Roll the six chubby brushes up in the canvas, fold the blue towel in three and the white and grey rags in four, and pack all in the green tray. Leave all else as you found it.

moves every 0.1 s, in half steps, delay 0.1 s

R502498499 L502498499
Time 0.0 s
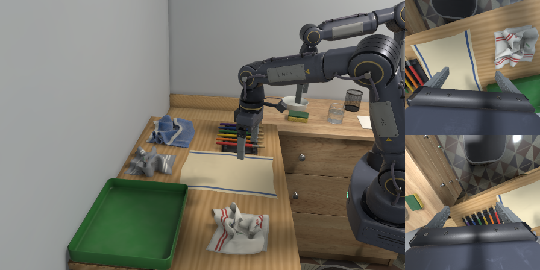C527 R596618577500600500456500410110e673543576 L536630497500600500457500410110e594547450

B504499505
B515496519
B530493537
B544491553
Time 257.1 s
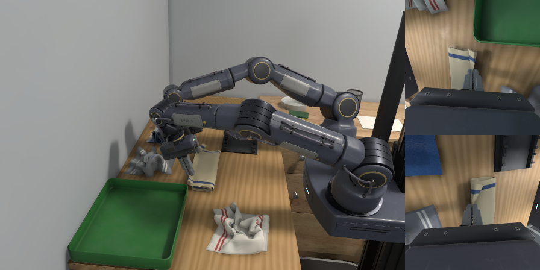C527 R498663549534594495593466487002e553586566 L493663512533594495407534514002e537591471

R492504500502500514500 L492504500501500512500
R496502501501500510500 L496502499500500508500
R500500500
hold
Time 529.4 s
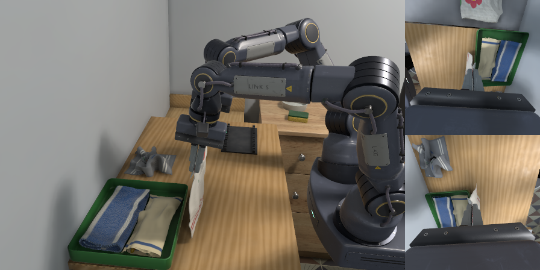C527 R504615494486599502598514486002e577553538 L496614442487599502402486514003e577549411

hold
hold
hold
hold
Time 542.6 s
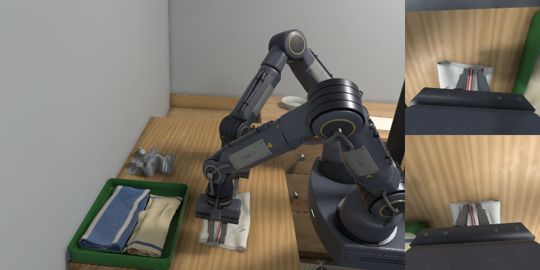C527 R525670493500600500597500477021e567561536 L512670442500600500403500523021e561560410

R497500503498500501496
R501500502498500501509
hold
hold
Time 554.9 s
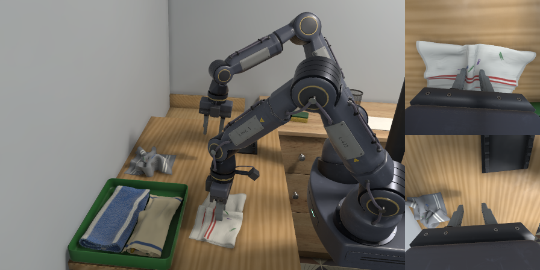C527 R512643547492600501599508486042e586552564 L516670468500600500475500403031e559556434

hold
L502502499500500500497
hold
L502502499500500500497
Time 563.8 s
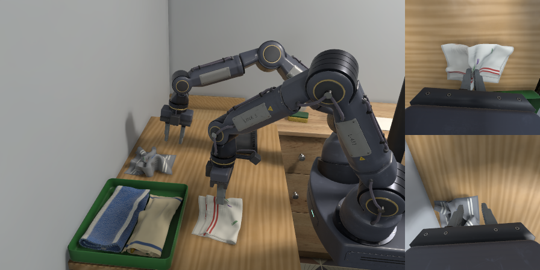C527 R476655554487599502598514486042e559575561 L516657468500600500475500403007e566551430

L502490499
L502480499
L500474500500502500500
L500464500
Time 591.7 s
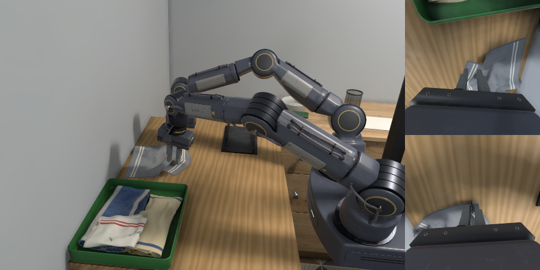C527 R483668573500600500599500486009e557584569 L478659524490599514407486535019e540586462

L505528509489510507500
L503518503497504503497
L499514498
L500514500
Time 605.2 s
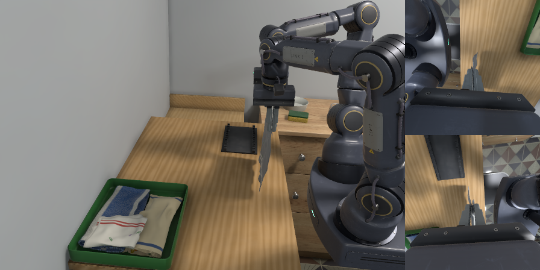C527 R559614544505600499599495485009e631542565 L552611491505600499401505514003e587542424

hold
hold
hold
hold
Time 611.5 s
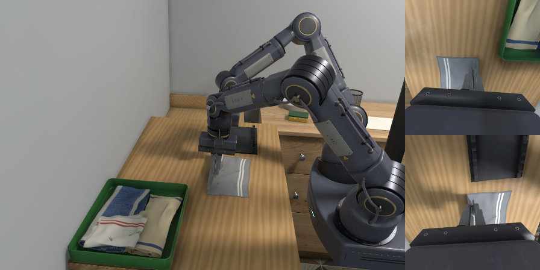C527 R521654551495600500599505485009e587553567 L513653497496600501401496514003e557557442

R534508495 L536510494
R534508495 L536510494501500502500
R531510494 L534512495
R530512496 L532514495
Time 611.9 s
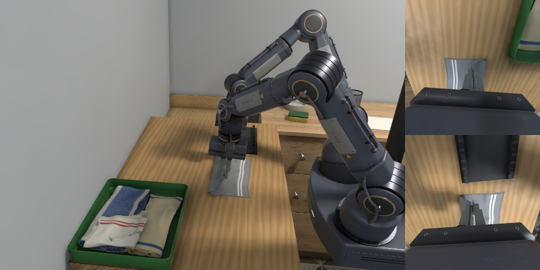C527 R528656550494600501599506485009e591551567 L520655496494600501401494515003e561555441

R530512496 L532516495
R530514496 L532516495499500498500
R528512495 L530514496
R528512495499500498500 L530514496499500498500
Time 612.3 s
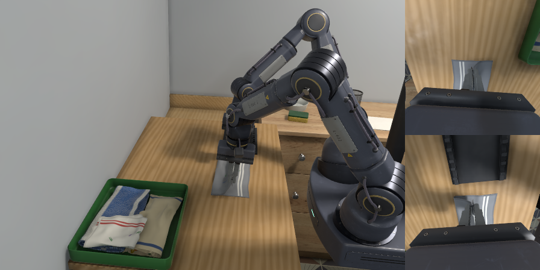C527 R534660549494600501599506485009e594549567 L527659496495600501401495515003e562553441

R528512495499500496500 L528514495
R526512497499500496500 L526514495499500496500
R524512498499500496500 L524514496
R522510496498500494500 L522514496500500494500
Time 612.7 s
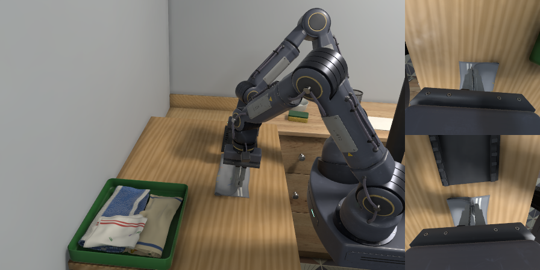C527 R539663548496600500599504485009e594549567 L533662495497600500401497515003e563553442

R521512494500500494500 L520512497500500494500
R514512496 L514514496
R506514498499498498500 L508514498499500498500
R498514501 L500512500
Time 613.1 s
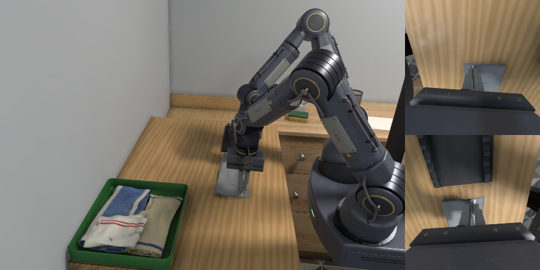C527 R542665547499600500599501485009e593550567 L535665494500600500401500515003e562554442

R494512500 L494510500
R494510500 L494510500
R494508500 L494508500
R496506501 L496506499
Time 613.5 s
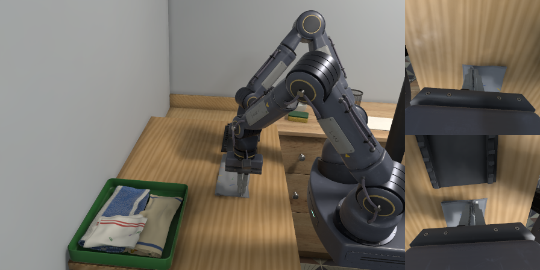C527 R540668548500600499599500486009e590551567 L534668495500600500401500515003e560556443

R498504501
hold
L502500499
hold
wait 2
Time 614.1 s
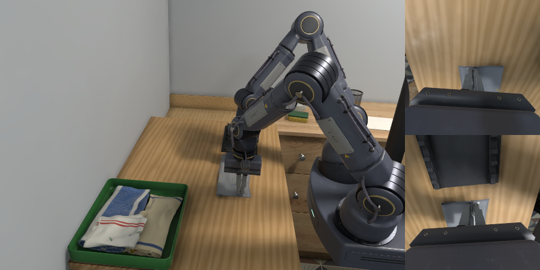C527 R540669548500600499599500486009e589552567 L533668495500600500401500515003e559556443

R501500498 L502502499
R501504498 L502504499
R502506499 L501506498
R502506499 L501506498
hold
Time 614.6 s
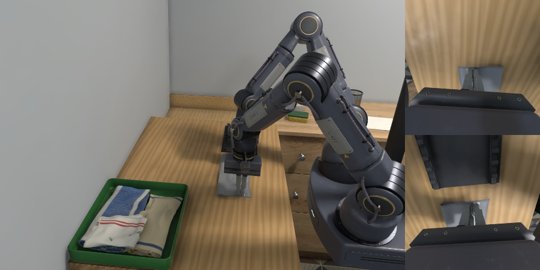C527 R540670548500600499599500486009e588552567 L533669495500600500401500515003e559556444

hold
hold
R502502499 L502502499
R502504499
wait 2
R508504498500502500513 L508502498500500500511
R514504498 L512502497
R514504498
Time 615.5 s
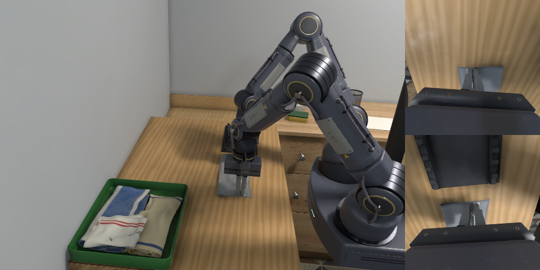C527 R540670548499600500599501485009e589552567 L534669495500600500401500515003e559556444

L506502498
hold
hold
hold
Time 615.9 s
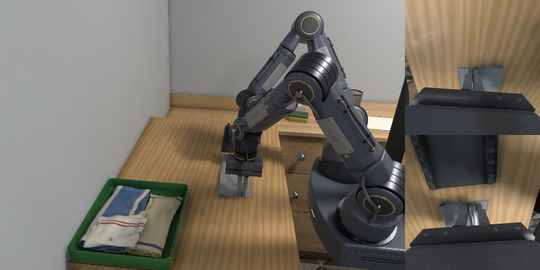C527 R541670548499600500599501485022e589552567 L534669494500600500401500515003e559556444

hold
hold
hold
hold
R504504499499500498500 L504502499498500494500
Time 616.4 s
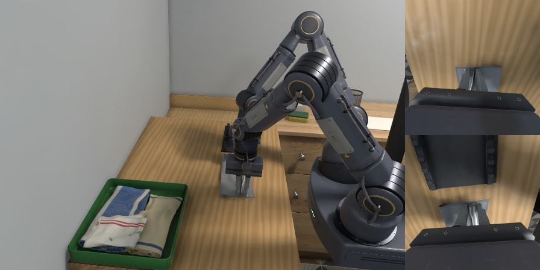C527 R541670548499600500599501485022e589552567 L534670494500600500401500515013e559556444

L504502499499500490500
R502504499499500498500 L502504499499500488500
R502502499499500498500 L502504499499500488500
hold
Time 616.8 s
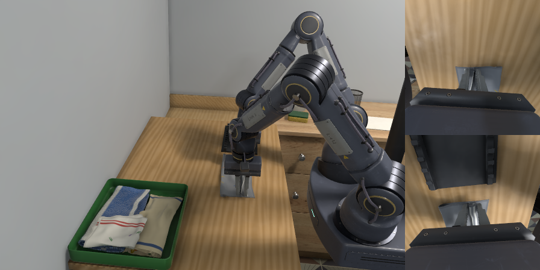C527 R541670548500600499599500485022e589552567 L535670494506600499401506515013e556558443

hold
hold
R506504498499500498505 L506504498500500500505
R508504498 L508504498501500502500
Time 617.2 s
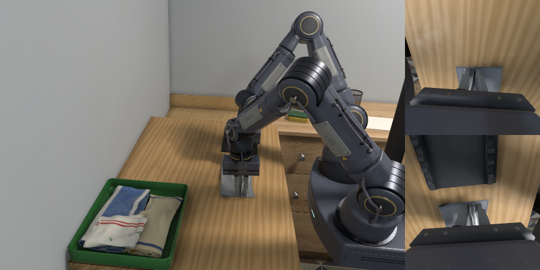C527 R541670548501600499599499486022e589552567 L535670494508600499401508515013e556559443

hold
R506504498500500500500
hold
hold
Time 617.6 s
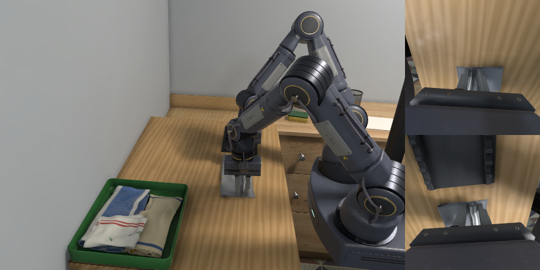C527 R542670547501600499599499486027e589552567 L535670494507600499401507515018e557558443

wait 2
R504504499500500500505 L504504499501500504505
R506504498 L506504498502500506500
R506504498
hold
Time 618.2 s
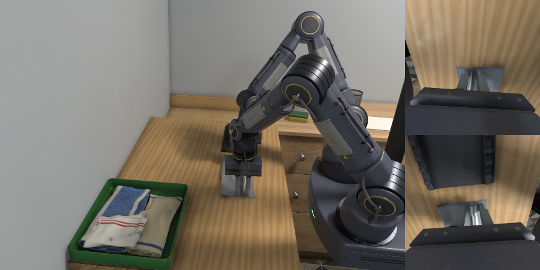C527 R542670547500600499599500486031e589552567 L536670494505600500401504515023e558557443

hold
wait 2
R506502498499500498506 L506502498501500502508
R508502498 L510502499
R508504498 L510502497499500502500
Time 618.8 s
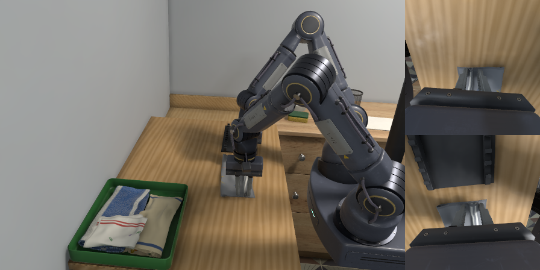C527 R542670547500600499599499486032e589552567 L536670494504600500401504515023e558557443

L506502498
hold
hold
hold
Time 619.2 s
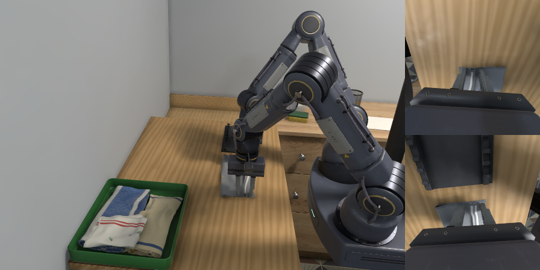C527 R543670547501600499599499486037e590552567 L537670494502600499401503515031e559556444

hold
R506504498500500500505 L506502498502500499508
R508504500 L510502497501500502500
hold
L506502498500500500500
hold
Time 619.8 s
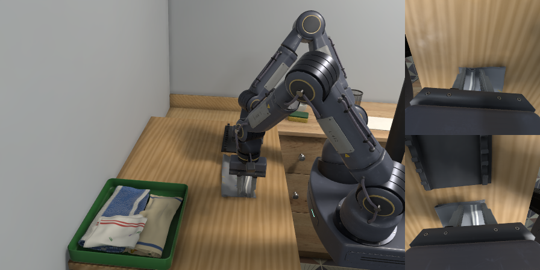C527 R544670547500600499599500486042e590551567 L538670494501600500401501515037e560556444

hold
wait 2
L502494499
L500488500
R504502499 L492490500501500502500
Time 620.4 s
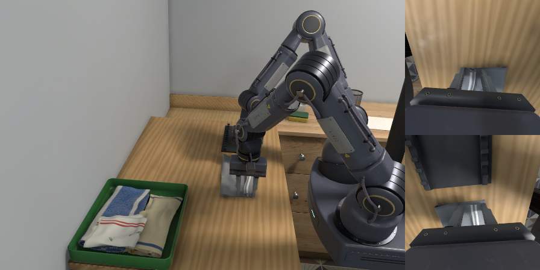C527 R544670547500600499599500486042e590551567 L538669494502600500401502515039e560555443

L485496500
L488502501
L494506502
L500508500
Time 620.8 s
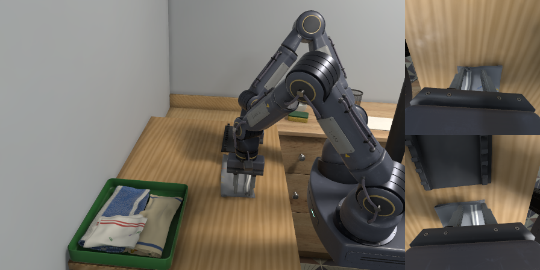C527 R544670547500600499599500486042e590551567 L535669494501600500401501515039e559556444

L502508499
L502506499
hold
hold
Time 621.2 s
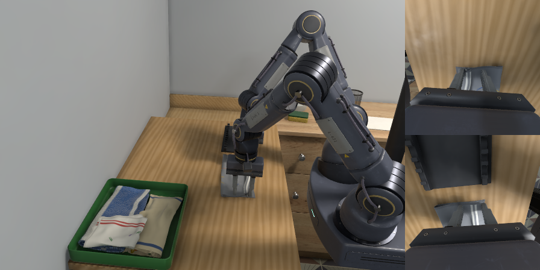C527 R544670547500600499599500486042e590551567 L535670494501600500401501515039e559556444

L504502499500500500505
L506502498
hold
hold
hold
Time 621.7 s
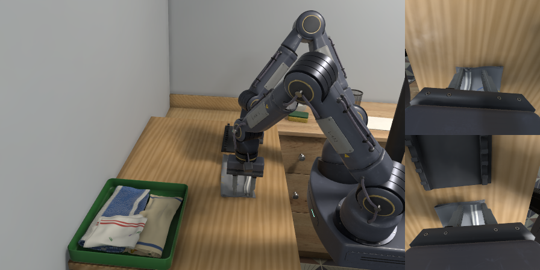C527 R544670547500600499599500486042e590551567 L536670494501600500401501514043e559556444

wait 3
L506502498500500500506
hold
L506502498
hold
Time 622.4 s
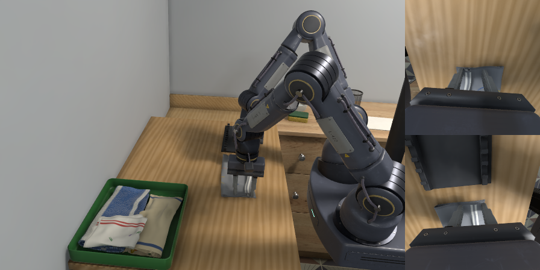C527 R544670547500600499599500486042e590551567 L536670494500600500401500514044e560556444

hold
hold
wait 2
L499502498500500500507
L498502499
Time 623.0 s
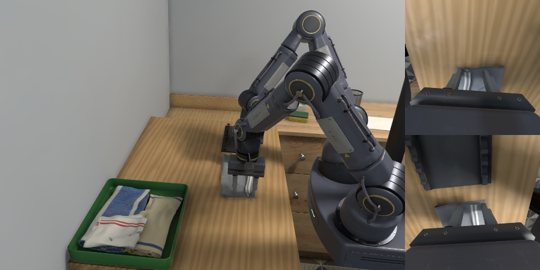C527 R544670547500600499599500486042e590551567 L536670494500600500401500514055e560556444

L496502499501500502500
hold
hold
hold
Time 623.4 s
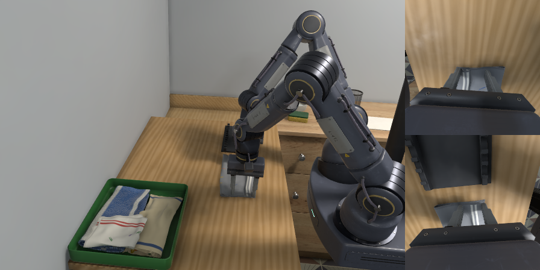C527 R544670547500600499599500486042e590551567 L536670494500600500401500514056e560556444

L498502499500500500506
L496502499
hold
hold
hold
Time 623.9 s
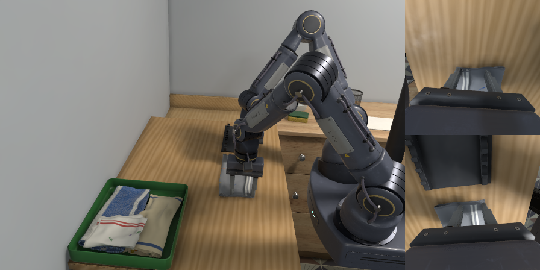C527 R544670547500600499599500486042e590551567 L535670494500600500401500514060e559556444

hold
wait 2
R504498499 L502496499
R504490499 L502490499
R502478499 L502478499
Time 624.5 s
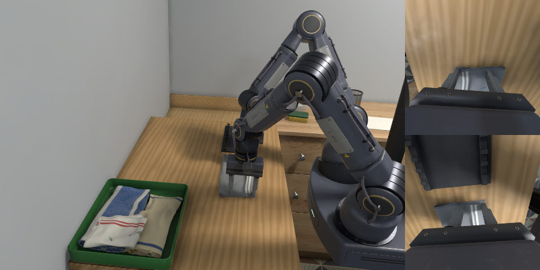C527 R544670547501600499599499486042e590551567 L535669494500600500401500514062e559556444

R500466500501500502500 L502468499
R502470499 L502470499
R501480498 L502480499
R501490498
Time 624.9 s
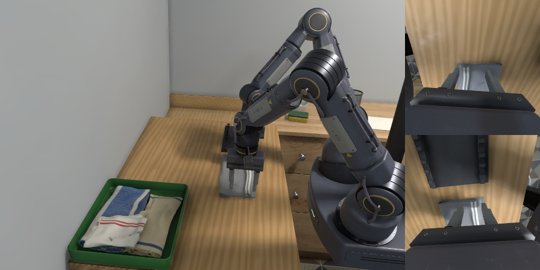C527 R544664547500600500599500486042e595549567 L535664494500600500401500514062e562554442

hold
L501498498
hold
R502498499500500500540 L502498499500500500484
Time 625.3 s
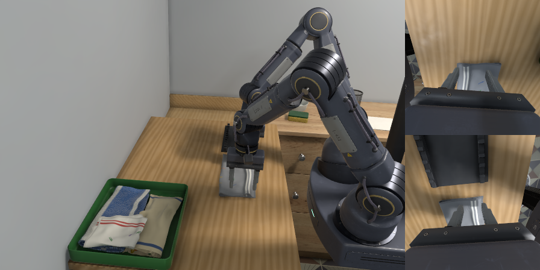C527 R544663547500600500599500486042e595549567 L535663494500600500401500514062e562553441

R505494505500500500540 L501498502500496500500
R509488510500502500540 L501496504500492500500
R516478521500504500540 L500490508500484500500
R524468529500504500540 L499486513500476500500
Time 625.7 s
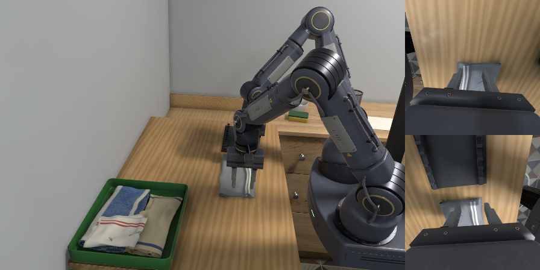C527 R545662549500600499599500485062e597548567 L535663495500600500401500511046e562553442

R531458539500504500540 L500482516500470500500
R535454544500504500528 L501482518500466500500
R533452547500506500500 L499482521500464500500
R533452547 L499482521500464500500
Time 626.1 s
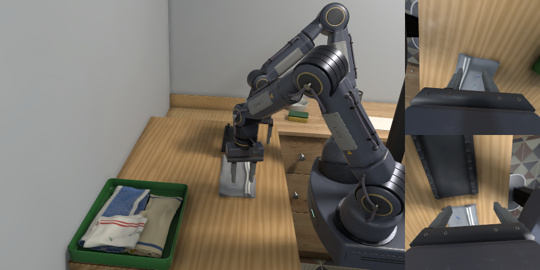C527 R551653557500600499598500482106e609545568 L535659499500600500401500488046e564552444

R535450546502504499500 L499484521500464500500
R535452546502506499500 L499484521500464500500
R537458546500508500500 L499488521500464500500
R539466545500510500500 L499490521501464502500
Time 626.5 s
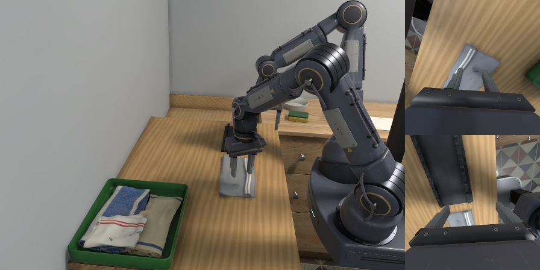C527 R558643567500600500598500478110e623543567 L534656503501600500407500463046e566552448

R541476543500514500500 L501494520501464502500
R540484539500518500500 L501496518500466500500
R542490538500520500500 L501498518502464499500
R543492538502520499500 L501498520502464499500
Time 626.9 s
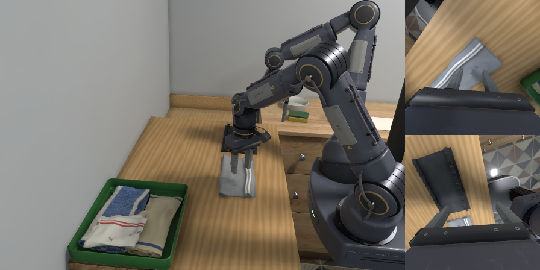C527 R566639576499600499595500468110e633542564 L534655508500600500420500440046e567552452

R543492538501520498500 L501498520500464500500
R543492538499518498500 L501500520500464500500
R544492540500520500500 L501502520500464500500
R544492540500520500500 L503502520500464500500
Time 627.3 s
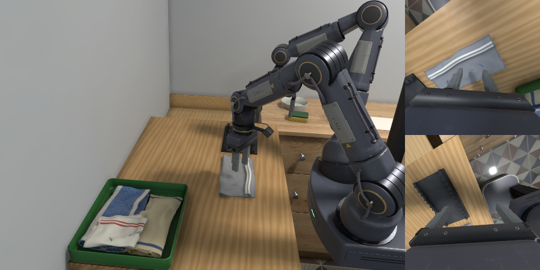C527 R576638584500600499589500455110e639542561 L534655513501600500439500421046e568552457

R542492538502520499500 L501502520501464502500
R542492540502520499500 L502502522501464502500
R543492538500520500500 L501502520500464500500
R543492536500518500500 L501502520500466500500
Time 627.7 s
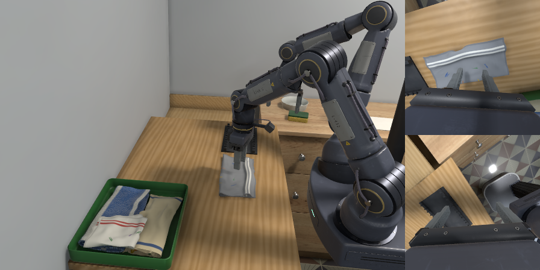C527 R585636594500600499580500441110e644542556 L534656518500600500464500407046e570553464

R538492533502516499500 L500502516500470500500
R533494530502516499500 L502500516500472500500
R524494520500512500500 L503500510500480500500
R515496510500506500500 L502500506501488502500
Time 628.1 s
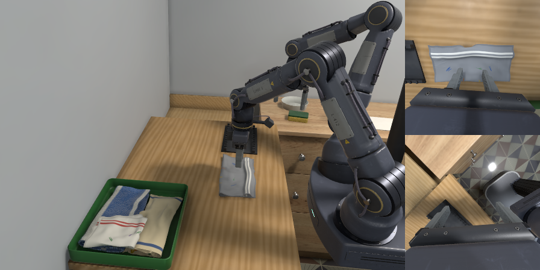C527 R592635600500600500574500433110e645541555 L534657521500600499482500402046e571554467

R509496504
hold
hold
hold
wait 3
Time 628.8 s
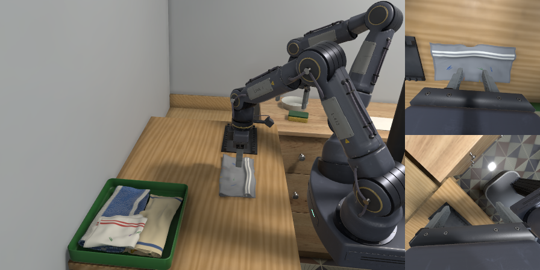C527 R593635601500600500573500432110e646541554 L534657522500600500485500401046e572555468

hold
L501504498
L501510498500498500500
L501520498
L501528498502496499500
L501538498502496499500
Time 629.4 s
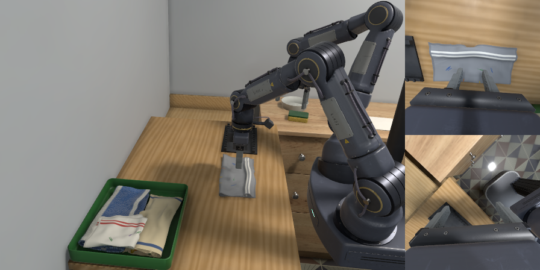C527 R593635601500600500573500432110e645541554 L534659522500600500486500401046e571555469

R501498496 L499542498500496500500
L499536498
L501526498
L501516498
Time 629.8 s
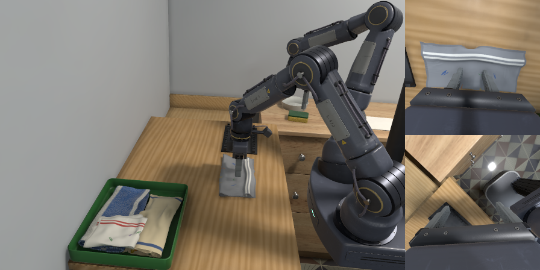C527 R593635601500600500573500432110e646541554 L534668522500600500489500401046e568559473

L501512498
L501506498
L501502498
L501502498
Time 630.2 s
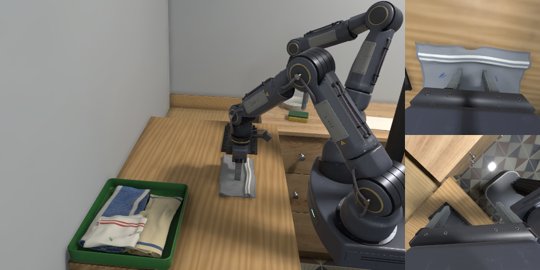C527 R593635601500600500573500432110e646541554 L534670522500600500489500401046e568560473

hold
hold
L501502498500500500497
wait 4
L501502498500500500497
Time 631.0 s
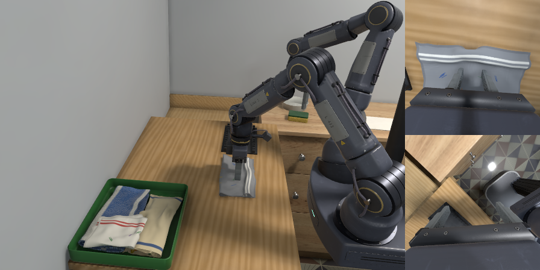C527 R593635601500600500573500432110e645541554 L534670522500600500489500401043e568560473

hold
L501502498500500500497
hold
L501502498500500500497
